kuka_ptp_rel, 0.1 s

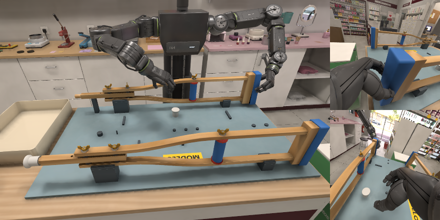R joints 89 46 -89 83 128 -73 -36, 508 -141 203, -36 10 -93, 26 97 0, 50, tips 13 8 104, 18 71 105, 3 71 105, -10 71 102, -22 69 93. L joints 24 102 -61 113 0 24 131, 392 345 115, -1 -74 -67, -100 -1 2, 39, tips 10 -11 105, 24 -61 105, 7 -63 106, -8 -36 48, -19 -35 43. Torso joints 790. Base. Camera 1205 -183 551, -83 6 -55, 8 100 -1

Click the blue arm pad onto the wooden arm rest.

R: GRIP(50.3)
L: PTP_REL {A1 -0.02, A2 0.00, A3 0.02, A4 0.32, A5 0.01, A6 -0.33, A7 -0.01}
L: GRIP(23.8)
L: SET_thumb({thumb_x -0.7, thumb_y 2.6, thumb_z 3.5})
L: SET_index({index_x 0.3, index_y -2.8, index_z 2.0})
L: SET_middle({middle_x 0.3, middle_y -1.5, middle_z 1.4})
L: SET_ring({ring_x 0.0, ring_y 0.0, ring_z -1.1})
